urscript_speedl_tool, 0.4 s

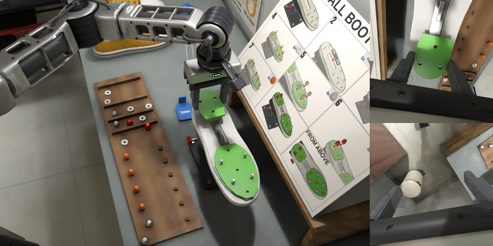R -146 517 91, 0 100 0, 9 0 100, 110. L 58 677 591, -1 100 0, -95 -1 -31, 57. Base. Camera 873, 0 79 61, 100 0 0

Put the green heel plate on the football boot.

speedl(in_tool([0.000, 0.000, 0.000, 0.00, 0.00, 0.00]), a=5) # right
rq_move(0) # right
speedl(in_tool([0.005, -0.008, 0.020, 0.00, 0.00, 0.00]), a=5) # left
rq_move(146) # left
set_base([0.000, 0.000, 0.000])
